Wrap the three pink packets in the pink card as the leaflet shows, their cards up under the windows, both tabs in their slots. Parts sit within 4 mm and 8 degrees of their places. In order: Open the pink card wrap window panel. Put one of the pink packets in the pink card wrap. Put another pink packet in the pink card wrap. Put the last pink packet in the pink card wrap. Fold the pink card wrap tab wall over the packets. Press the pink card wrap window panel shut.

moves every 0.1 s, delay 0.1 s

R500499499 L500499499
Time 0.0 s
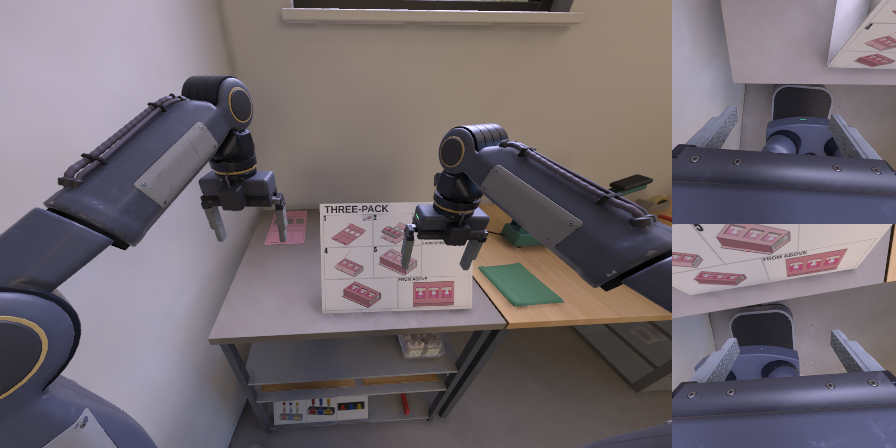C533 R548581334500600500600500498110e574542262 L458567338500600500600500497110e432541272 E501533

R500498499 L500498499
R500495499e500495500 L500495499e500495500
R500490499e500490500 L500490499e500490500
R500485499e500485500 L500485499e500485500
R500481499e500481500 L500481499e500481500
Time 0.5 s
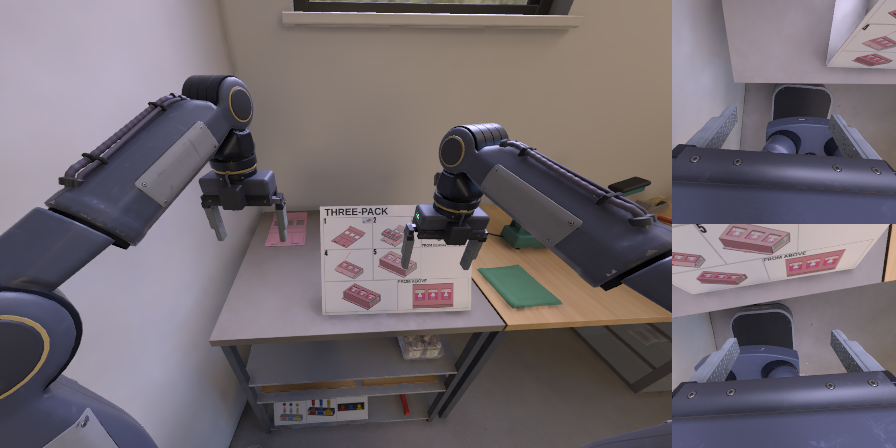C533 R548581334500600500600500497110e574541262 L458566338500600500600500497110e432541272 E501533

R500478499e500479501 L500478499e500479500
R500473499e499478501 L499474499e501478502
R500473499e499479502 L499473499e504478501
R499477499e500479501 L500476499e502479500
R500477499e500478501 L501477498e502478499
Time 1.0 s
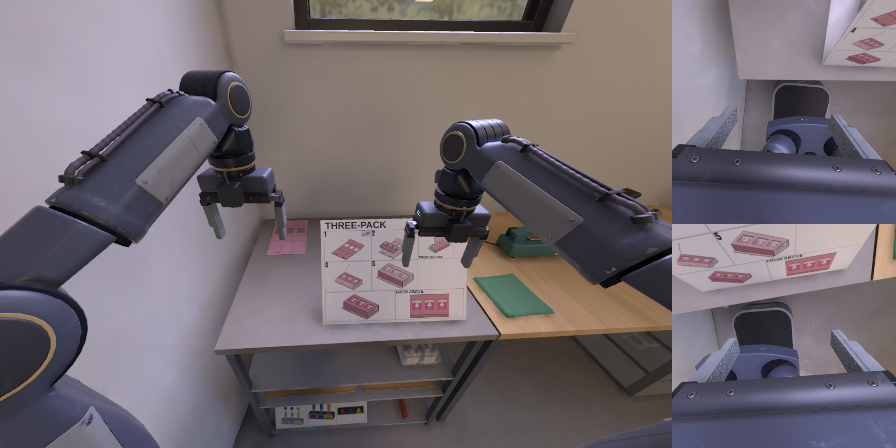C533 R548579334500600500600500498110e573542262 L458565338500600500600500497110e433541272 E501533

R500478499e500479500 L500478499e502478499
R500477499e500479500 L500477499e501478500
R500477499e500478500 L500477499e500478500
R500477499e500478500 L500478499e500478500
R500477499e500478500 L500477499e501478500
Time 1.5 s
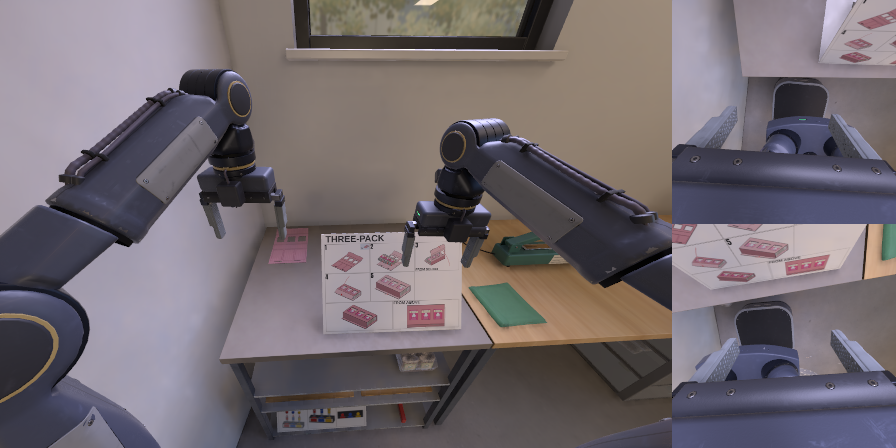C533 R548579334500600500600500497110e573542262 L458565338500600500600500498110e433541272 E501533

R500479499e500478500 L500478499e498479501
R500479498e500479500 L500478498e498479501
R500477498e500478500 L499477499e500478500
R500477499e499479500 L500478499e501479500
R499478499e499479501 L500478499e500479500
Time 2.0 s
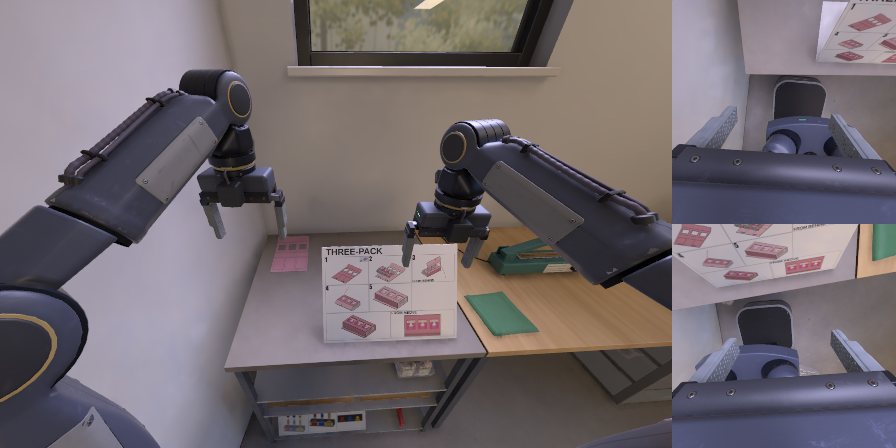C533 R548579334500600500600500497110e573542262 L458565338500600500600500497110e433541272 E501533

R499479499e500479501 L500479499e499479501
R500478499e500479500 L500478499e501479500
R500477499e500478500 L500477499e501478500
R500477499e500478500 L500477498e499478500
R500478499e500478500 L500478498e498479500
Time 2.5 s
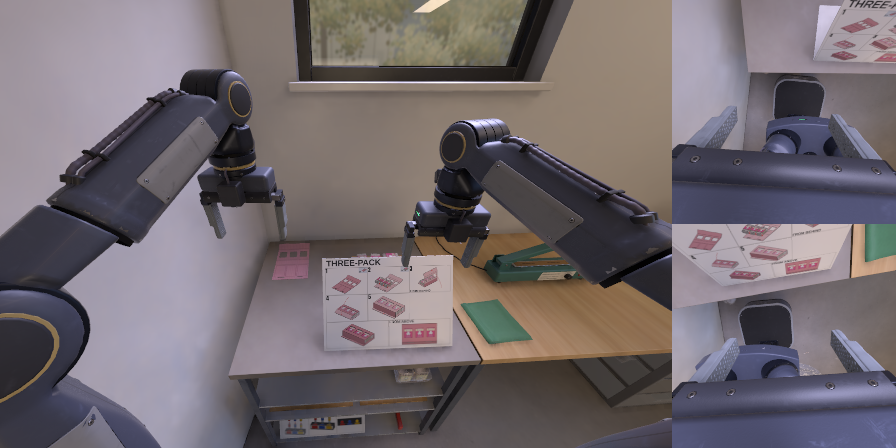C533 R548579334500600500600500498110e573542262 L458565338500600500600500497110e433541272 E501533

R500478499e500479500 L499479499e499479501
R500479498e500479500 L499479499e498480501
R500482498e500479499 L500482499e498480500
R500485499e500480499 L500485498e498480498
R500490499e500487500 L500490498e499487499
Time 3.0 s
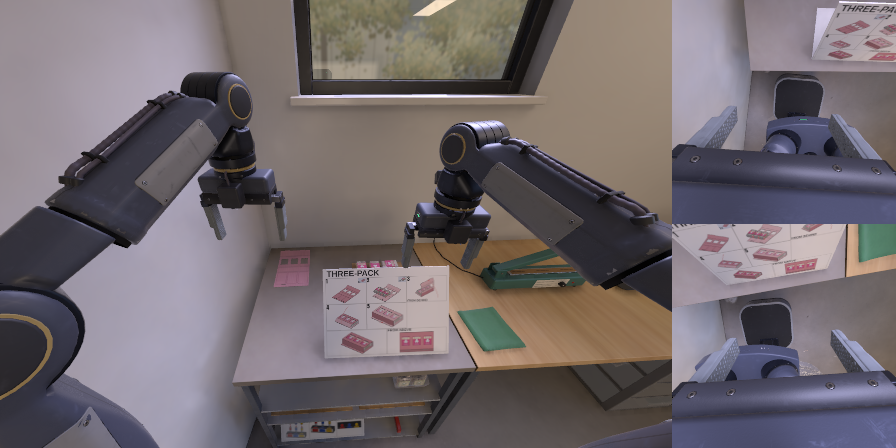C533 R548581334500600500600500497110e573541262 L458567338500600500600500497110e432541272 E501533

Re500495500 L500495499e500495500
hold
hold
hold
B500500501
B500499505
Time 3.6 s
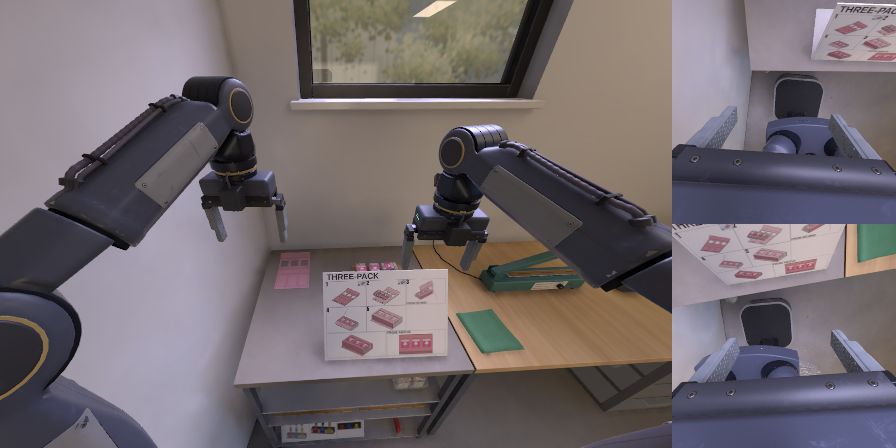C533 R548581334500600500600500497110e573541262 L458567338500600500600500497110e432541272 E501533

B500498512
B500496520
B500495527
B500494535
B500493542
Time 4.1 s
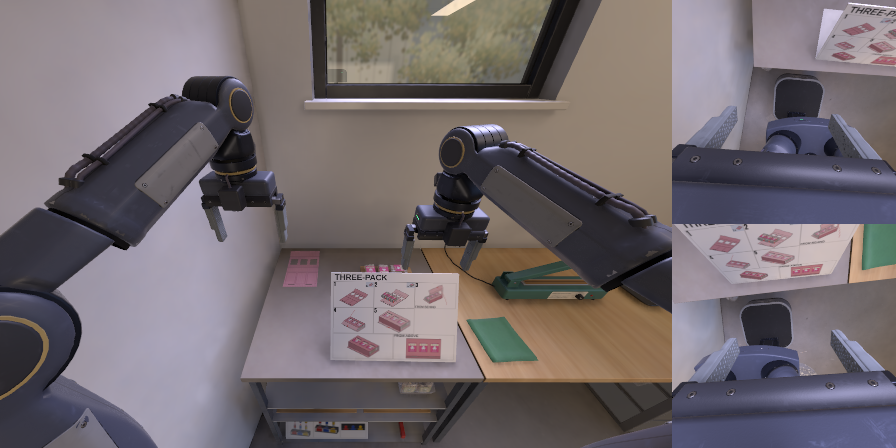C533 R548581334500600500600500497110e574541261 L458567338500600500600500497110e432541273 E501533

B501491547
B501490554
B501489560
B500489564
L499499498 B500487570
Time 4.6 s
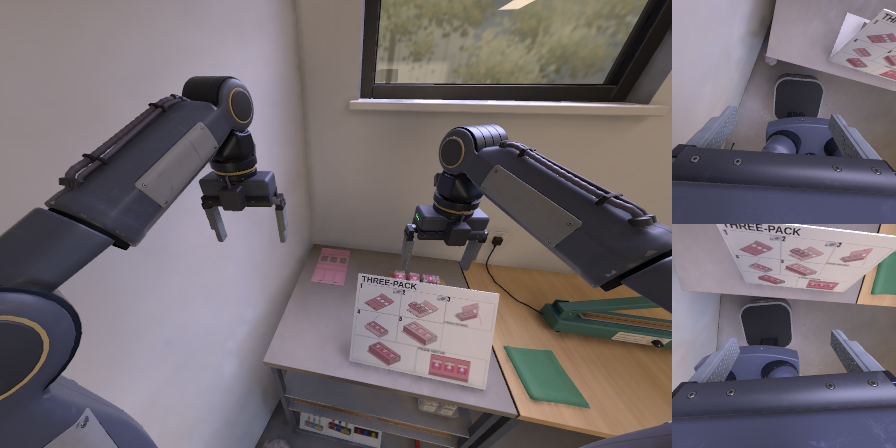C533 R548581334500600500600500497110e573541262 L458567338500600500600500497110e432541271 E501533

B501487572
R500499499 B501486576
B501486581
B501485582
B501485583
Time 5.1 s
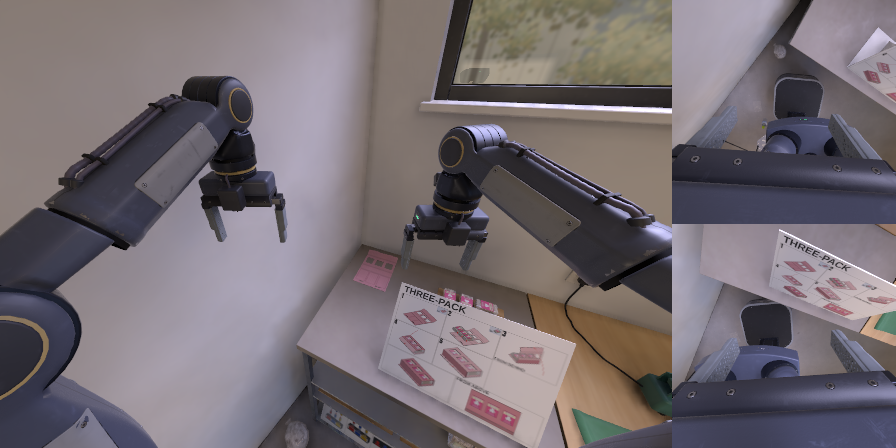C533 R548581334500600500600500497110e574541262 L458567338500600500600500497110e432541272 E501533

B501484586
B502485584
B502485585
B501485583
B501486580
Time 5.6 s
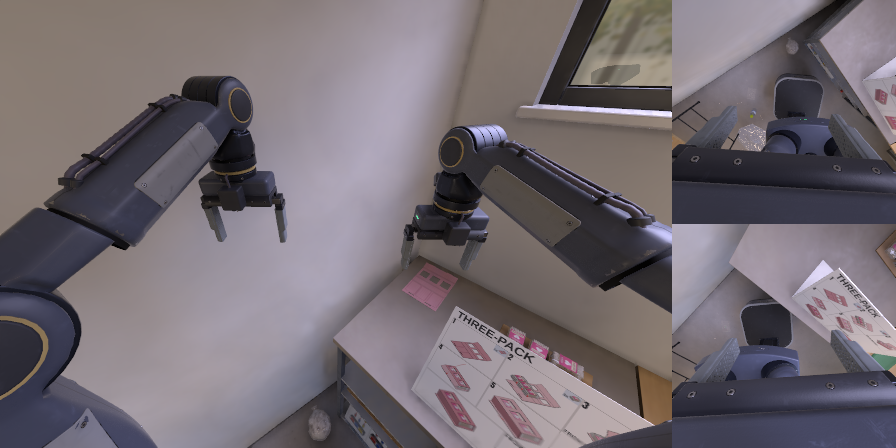C533 R548581334500600500600500498110e573541262 L458567338500600500600500497110e432541271 E501533

B501486581
B501486576
B500487571
B501488568
B501489564
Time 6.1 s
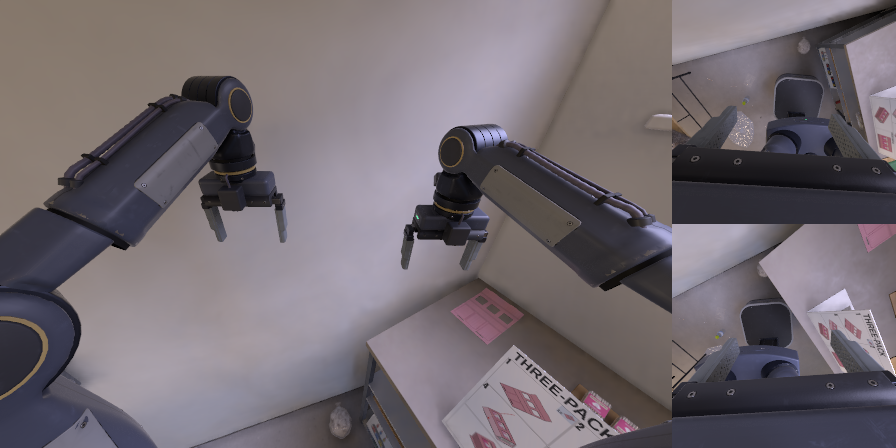C533 R548581334500600500600500497110e573541262 L458567338500600500600500497110e432541272 E501533

B501489559
B500490552
B500492546
R500499498 B500493540
B500494533
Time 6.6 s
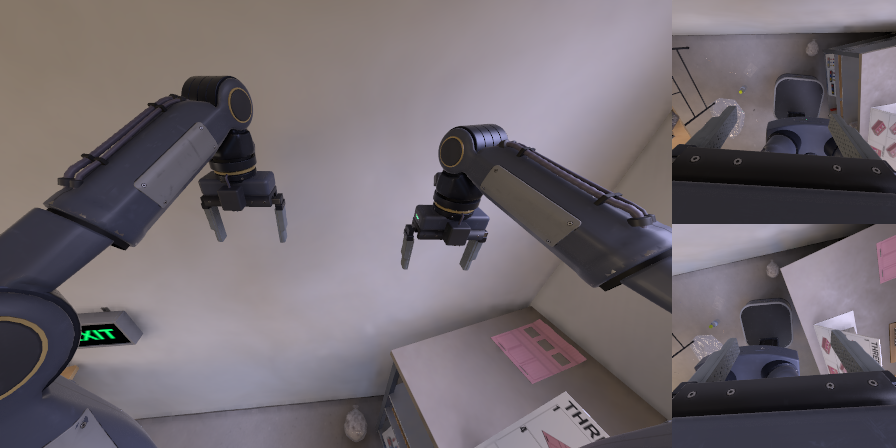C533 R548581334500600500600500497110e573541262 L458567338500600500600500497110e432541272 E501533

B500495526
B500497518
B500498511
hold
hold
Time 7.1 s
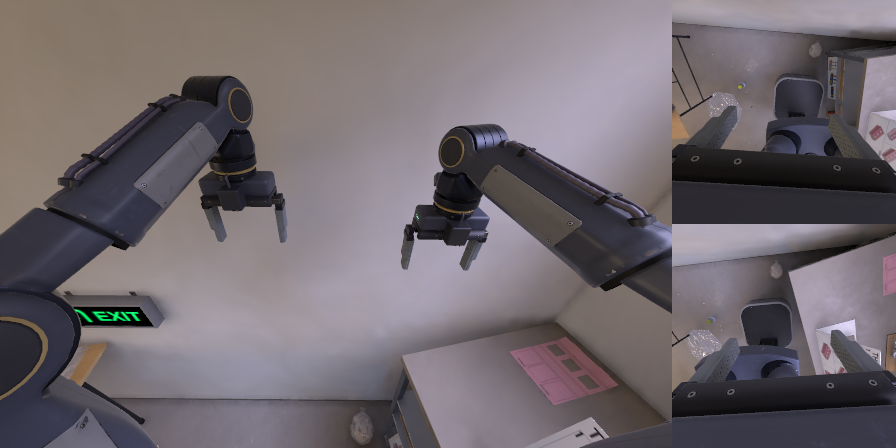C533 R548581334500600500600500497110e573541262 L458567338500600500600500497110e432541271 E501533

hold
E490502
E467508
E435516
E402525
E375531
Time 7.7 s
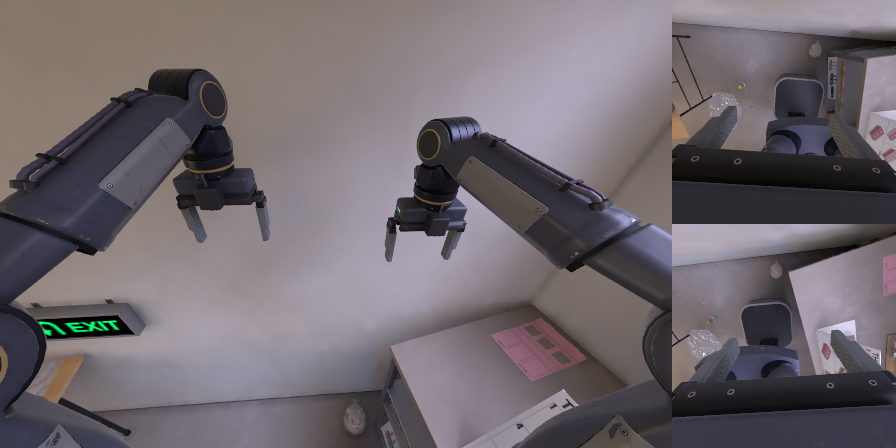C535 R530580341500600500599500514110e567541274 L440566330500600500599500514110e426540260 E492535

E357536
E350537
E355536
E369533
E395526
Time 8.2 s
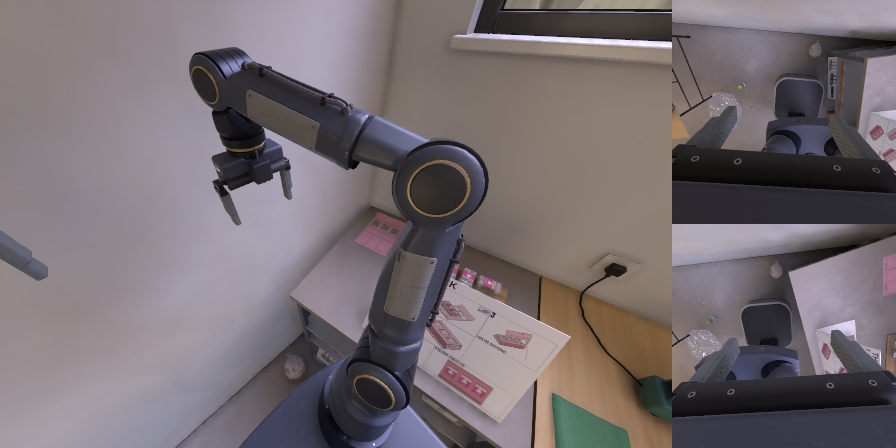C547 R437576330500600500557500582110e510536312 L383561257500600500557500582110e425536199 E445547

E429518
hold
hold
hold
hold
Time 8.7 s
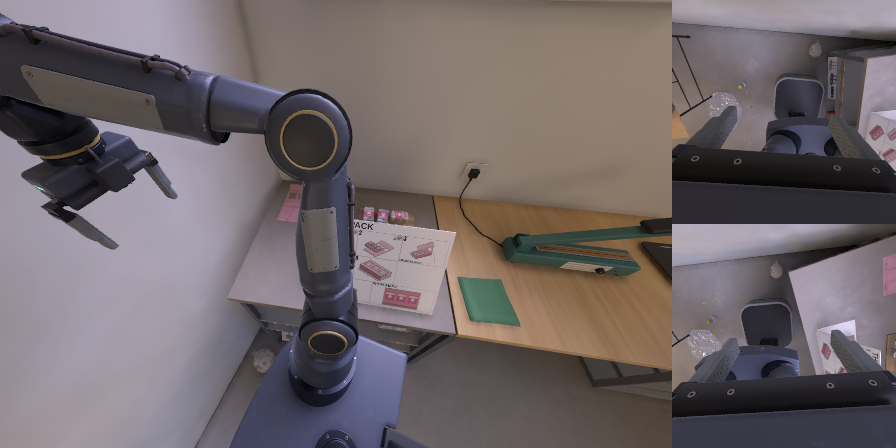C551 R414575313500600500535500594110e490535313 L380560229500600500535500594110e434534183 E431551

hold
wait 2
R504505508501502500500
R506512517502505500497
R510520528502508500500
R512526536503510500500
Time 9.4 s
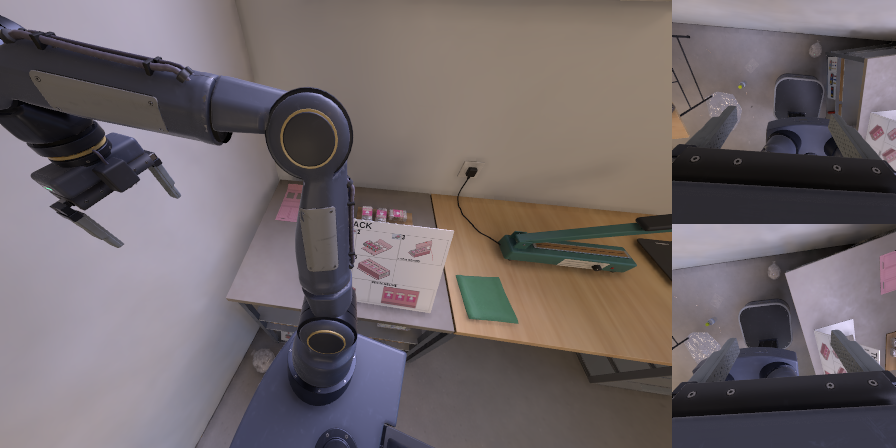C551 R415578318500600502540498592110e493535314 L380560228500600500535500594110e435534182 E430551

R513529541504511500496
R513530543504512500497
R514531544505513500500
R514530542505512501500
R514530542504512501500
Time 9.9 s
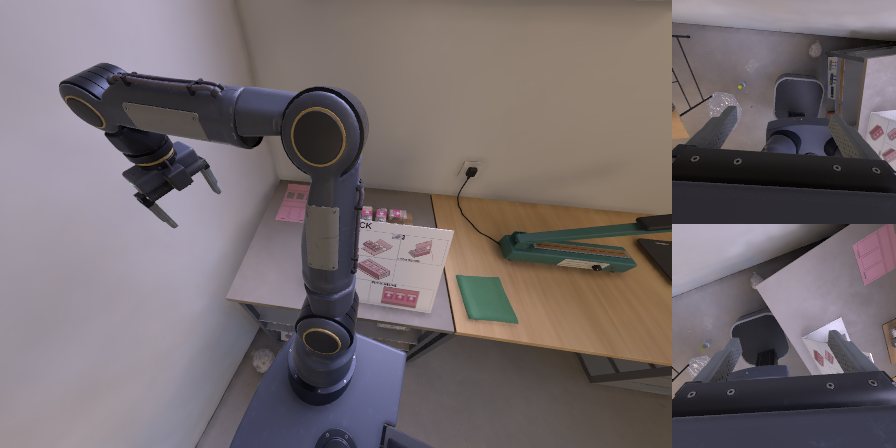C551 R422595340502600508559492581104e497535314 L380560228500600500535500594110e434534182 E430551

R514529542504512501496
R513530543505512501500
R514530543505512501500
R514530543505512502500
R513530543505512502496
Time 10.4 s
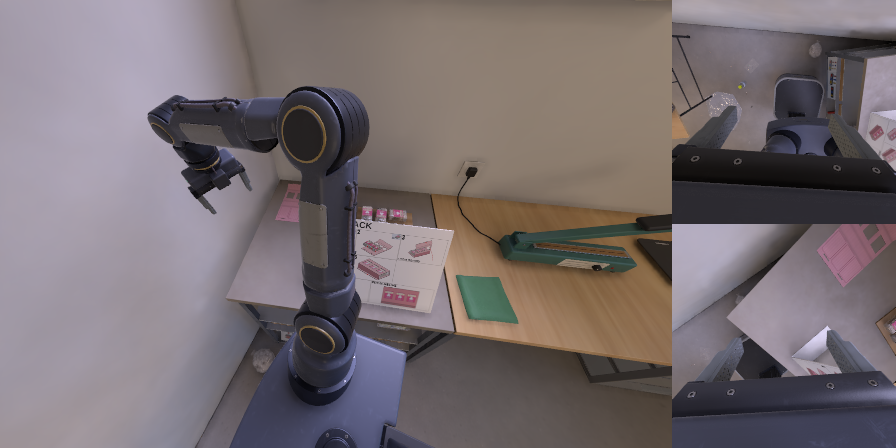C551 R430613366502599516577488563100e493536317 L380560228500600500535500594110e434534182 E430551

R513531543505512502500
R513530543504511502500
R514530542504511502500
R513530542505512503496
R512529542505512503500
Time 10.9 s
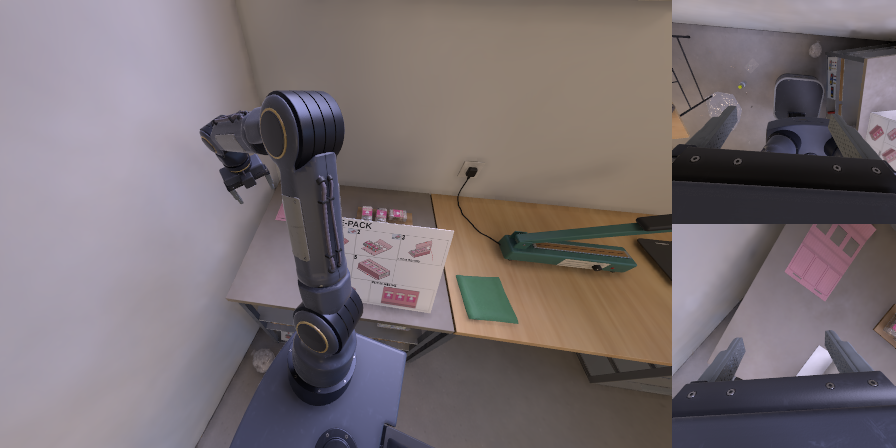C551 R436628387504598522588486546092e484541325 L380560228500600500535500594110e435534182 E430551

R514530543505512503500
R513529542505511503500
R513529543505511503497
R512530543505511503500
R513530543505512503500
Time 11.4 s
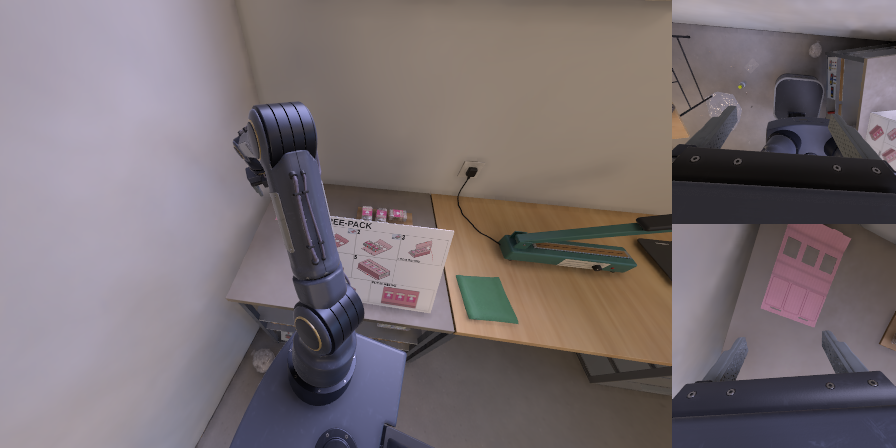C551 R443645411504596529596488525089e475551337 L380560228500600500535500594110e435534182 E430551

R513530542505512504500
R512530543506511504496
R511529542506511504500
R511529542505511505500
R512530541505511505500
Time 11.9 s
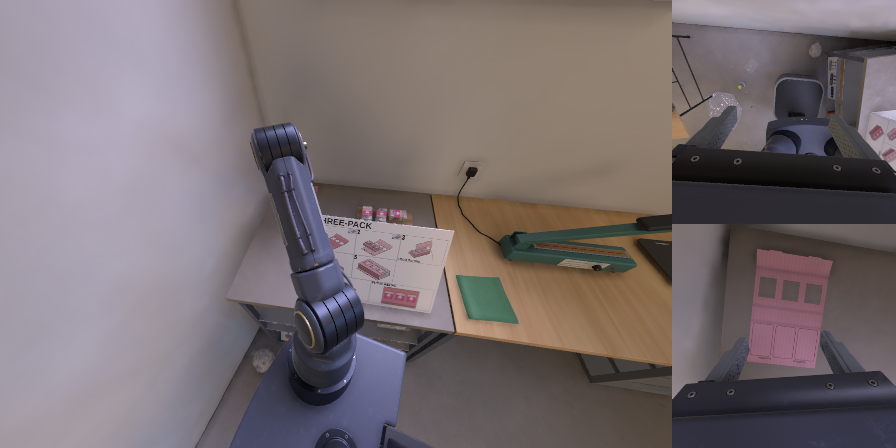C551 R450662434506593536600493502085e470569351 L380560228500600500535500594110e435534182 E430551

R511531538505510504497
R509536532504508504500
R506537524503506503500
R503532513502504502500
R500524504
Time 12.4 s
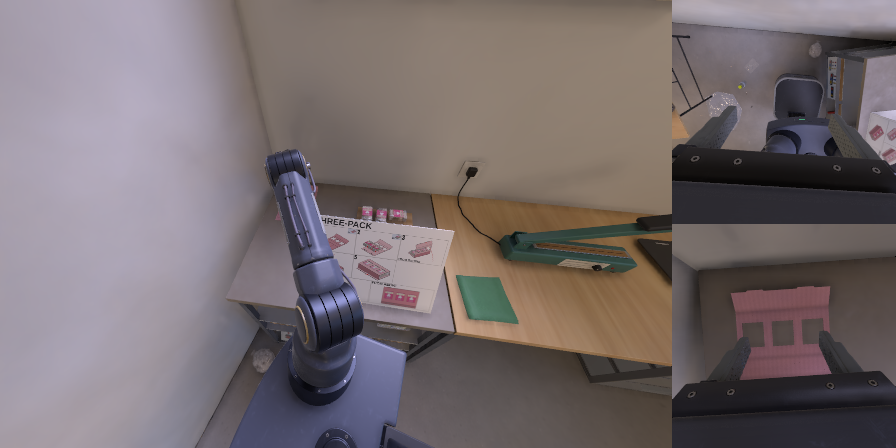C551 R455681451506591541599499487082e469590361 L380560228500600500535500594110e435534182 E430551

R499513500
hold
hold
R500498499
R500499499
R499506498
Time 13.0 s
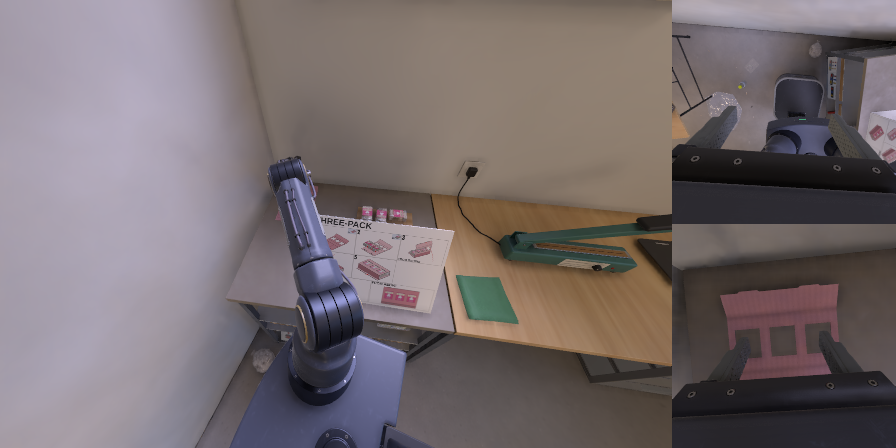C551 R455686452506591542599500486082e469593362 L380560228500600500535500594110e435534182 E430551

R498512498501500500500
R498512498
R499509498
R500508498
R501506499
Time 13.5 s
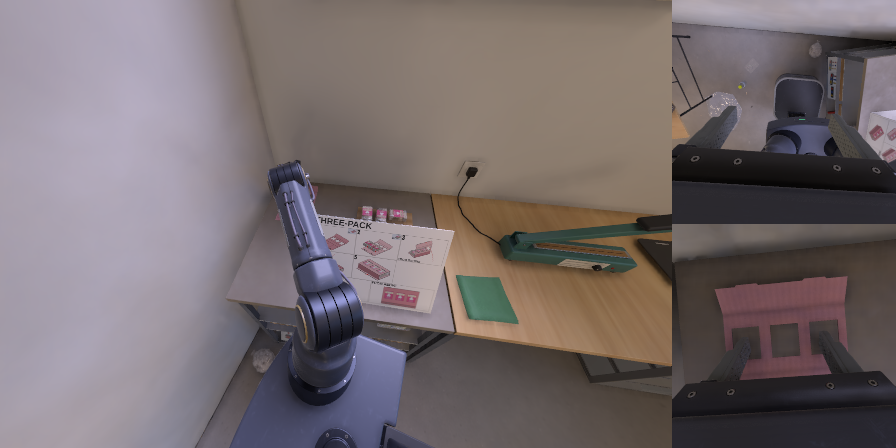C551 R454692452506590542599500486082e467598363 L380560228500600500535500594110e435534182 E430551

R500503499
hold
hold
R499501490495499501500
R498501480489499502500
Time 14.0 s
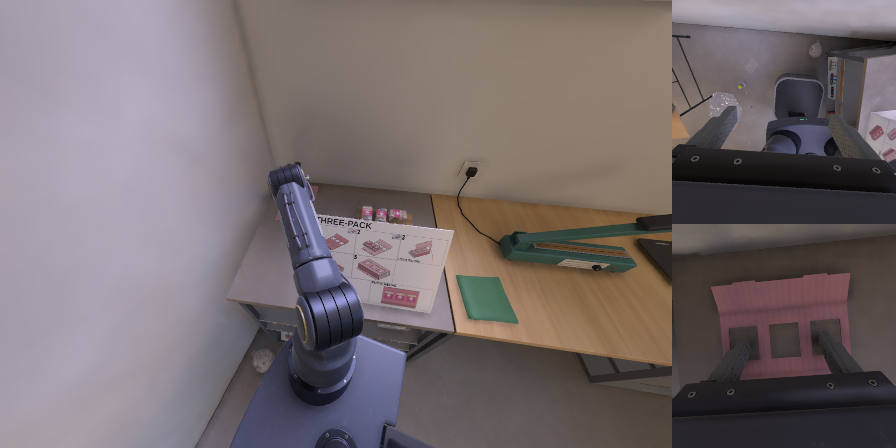C551 R454693451505591540599500486082e468598363 L380560228500600500535500594110e435534182 E430551

R497502472485500502500
R497502467483501502500
R496503464481500503500
R496503466482500503500
R496502470484500502500
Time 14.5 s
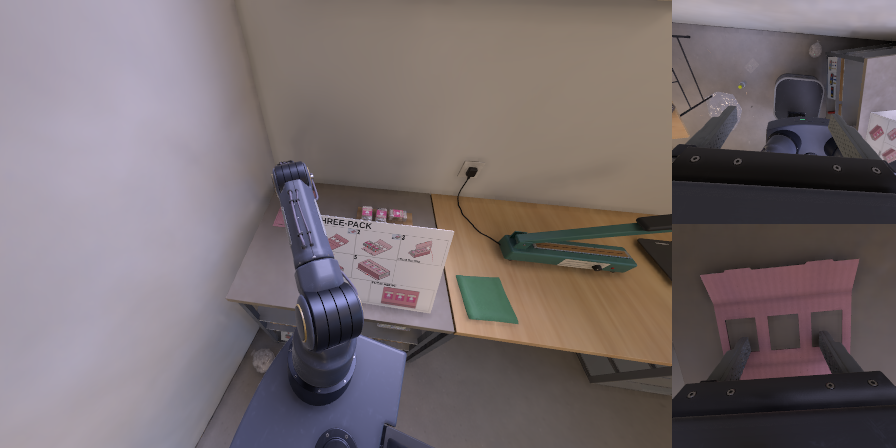C551 R452694438502599516599500487082e471596363 L380560228500600500535500594110e435534182 E430551

R497502476487500502500
R499501485492500501500
hold
hold
R500501498499500500478
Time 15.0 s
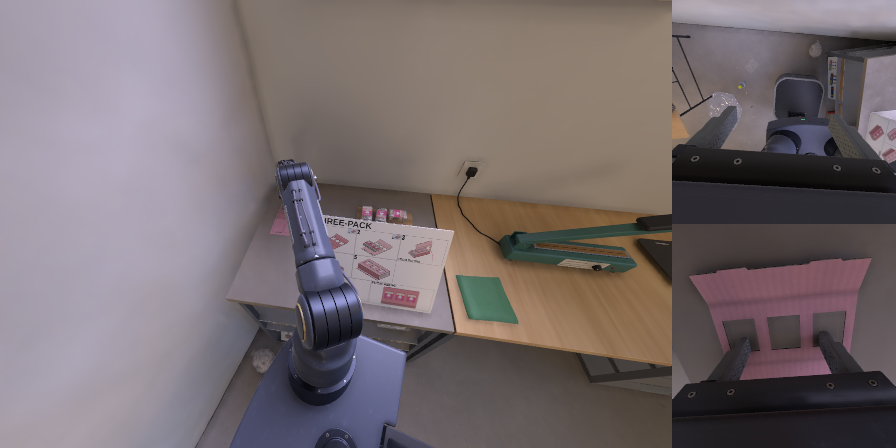C551 R451694430500600501599500486082e472597364 L380560228500600500535500594110e435534182 E430551

hold
R501501499500500500500
hold
R501501500
hold
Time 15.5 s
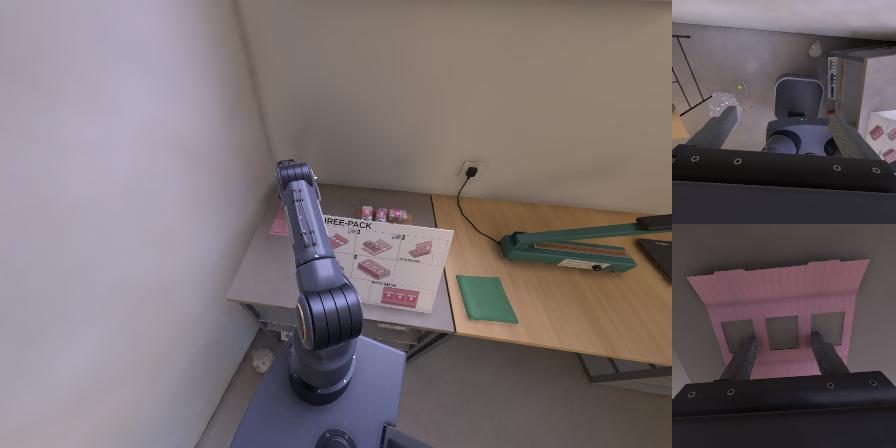C551 R451694430500600500599500486063e472597364 L380560228500600500535500594110e434534182 E430551

R501501500500500500495
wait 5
R501490500
R501479499
R499464496501499500500
R497459487501497500500
R493470471500492500500
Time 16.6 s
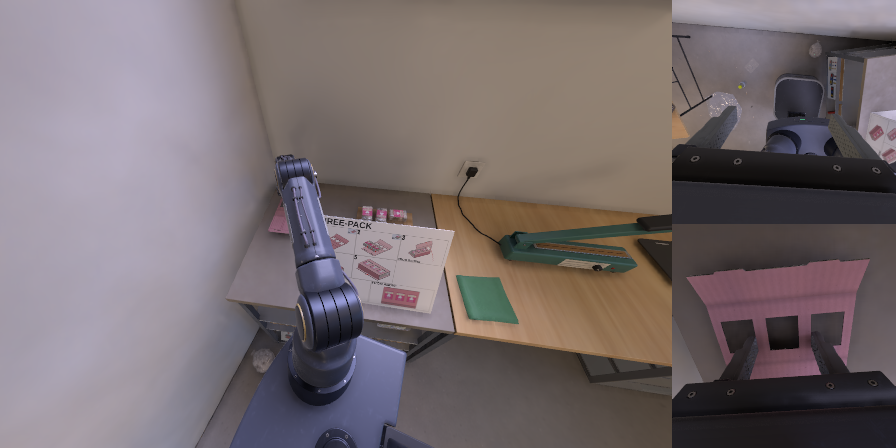C551 R450684428500600500599500487063e472586361 L380560228500600500535500594110e435534182 E430551

R488487455500488500500
R486497448500487500500e500465482
R486498447500487500500e500470482
R486499446500487500500e498473482
R485499446499487500500
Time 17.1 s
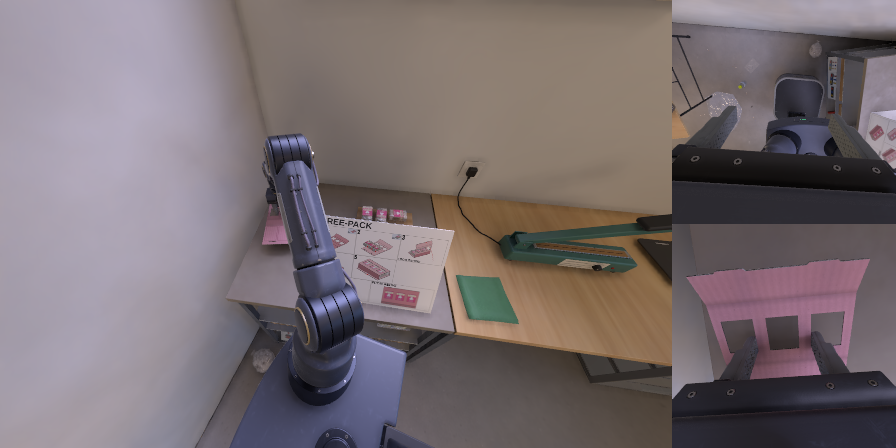C551 R444679404500600501600500510063e472567351 L380560228500600500535500594110e435534182 E430551

R486499447499487500500
R485499445500486500500
R486499446500487500500
R487501449500488499500
R490513460499490499500
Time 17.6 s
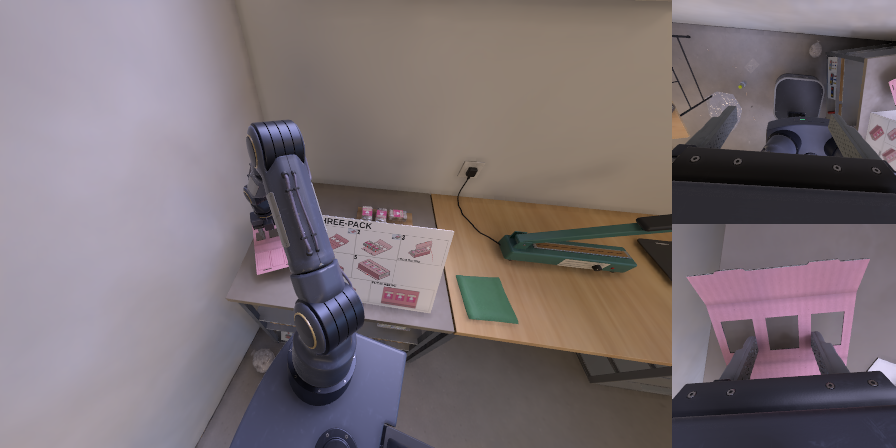C551 R435679373500600501594500535063e469557341 L380560228500600500535500594110e435534182 E430551

R493526474499493500500
R497529488
R500524496
R501517500
R501511500501500500517
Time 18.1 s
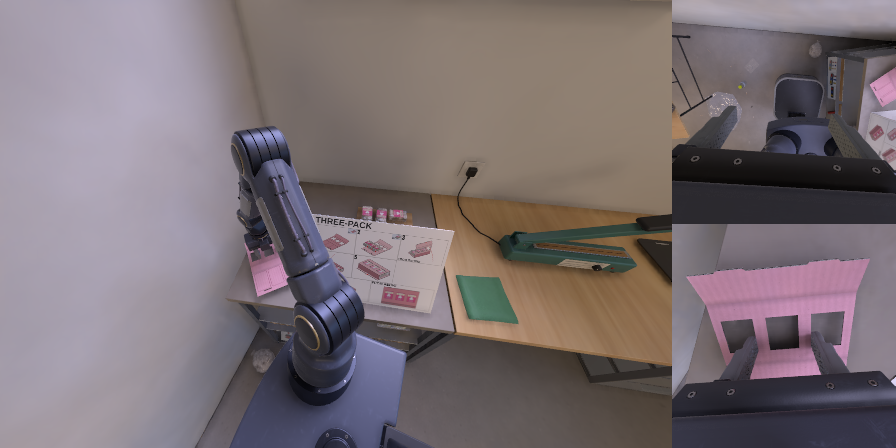C551 R433692366500600500591500541063e462564344 L380560228500600500535500594110e435534182 E430551

R501506499
R501503499
hold
hold
hold
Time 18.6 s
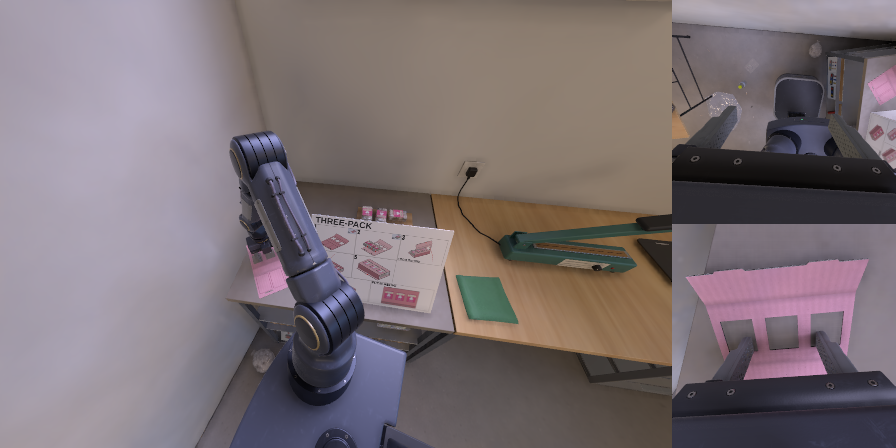C551 R433694367500600500591500541080e461565344 L380560228500600500535500594110e435534182 E430551

R500500499500500500500
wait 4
R500490499500500500507
R502479500500499500516
R510470506500493500500
R520470511500486500500
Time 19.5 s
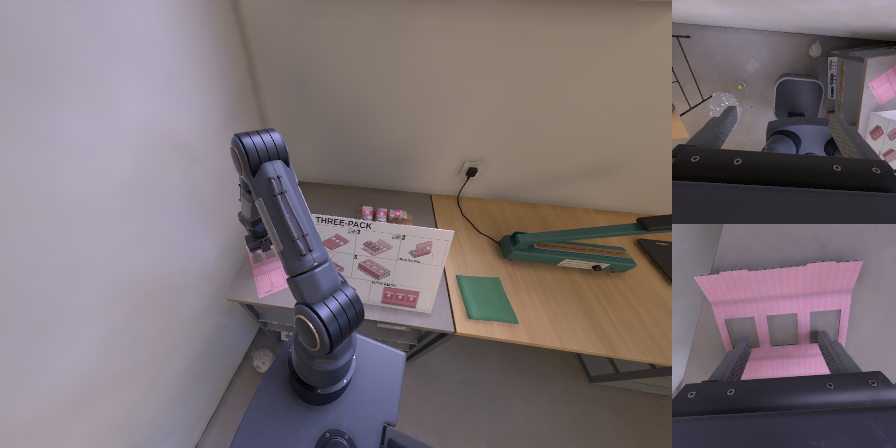C551 R434689367500600500590500543080e465560343 L380560228500600500535500594110e435534182 E430551

R533479520500478500500
R542492525500474500500
R549498526500476500500
R549498523500481500500
R549498521500486500500
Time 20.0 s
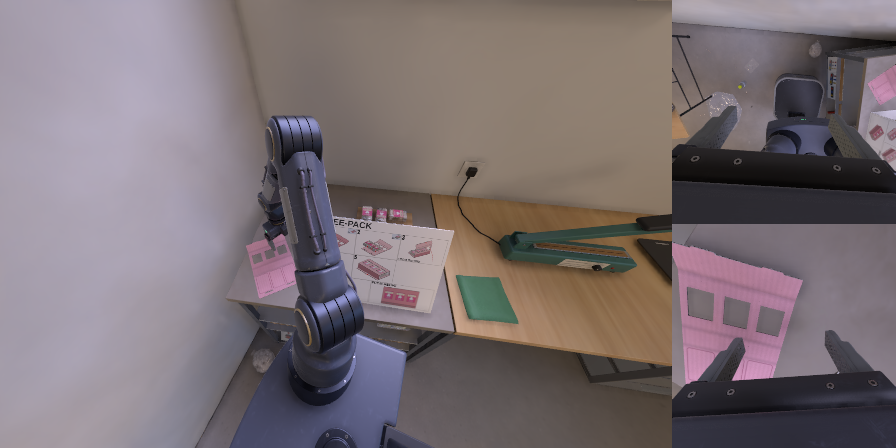C551 R454682378500600500567500575096e484557346 L380560228500600500535500594110e435534182 E430551

R550498520500489500500
R551498519501491500500
R552498518501492500500
R551498518500492500500
R552497519500493499500
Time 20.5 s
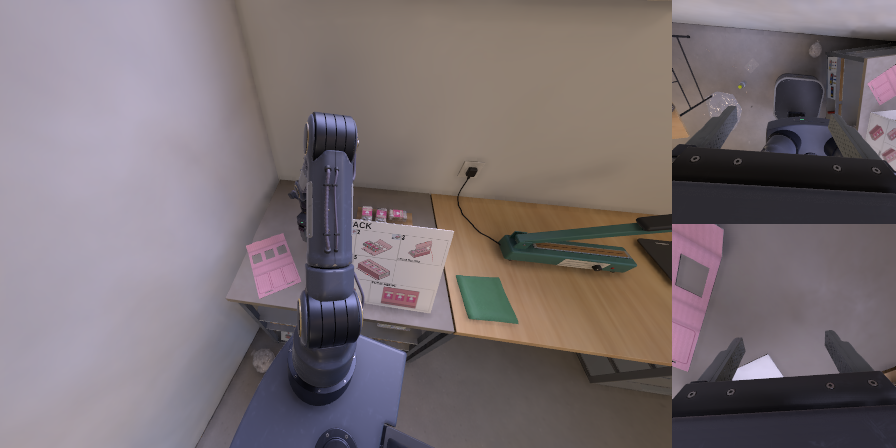C551 R481681389500600500551500586096e500558348 L380560228500600500535500594110e434534182 E430551

R552497518500493499500
R551498517500493500500
R552498518500492500500
R552498519501492500500
R552497518501493500500e528513502
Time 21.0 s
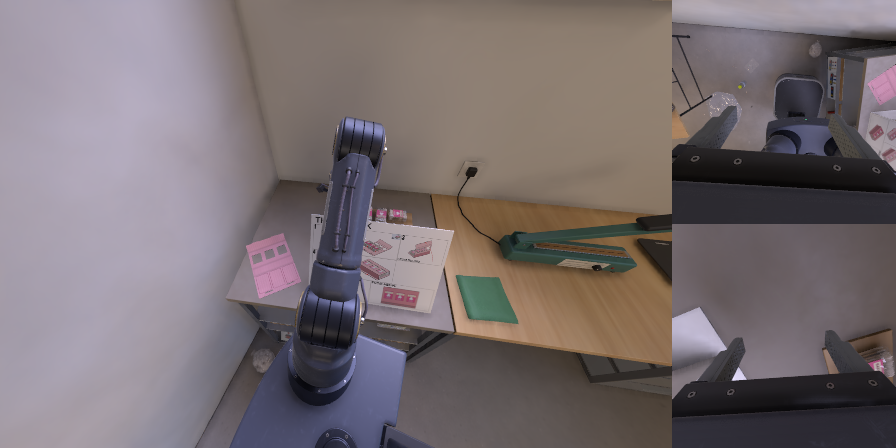C551 R508680400500600500538500592096e513563349 L380560228500600500535500594110e434534182 E430551

R551497517500493500500
R553497518500493500500
R552498518501493500500
R549498518501493500500
R546498516500493500500
